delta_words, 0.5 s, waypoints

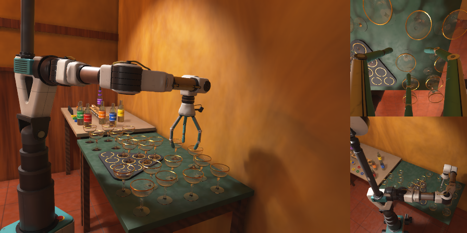R 67 353 1061, -1 100 0, 2 0 -100, 103, tips 0 -58 200, 50 29 200, -50 29 200. Base. Camera 534, 1 20 98, 100 -7 0

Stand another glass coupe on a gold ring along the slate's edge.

R right 160 down 20 near 83 tipright 1 open 1t500500500i500500500m500500500 B500500500
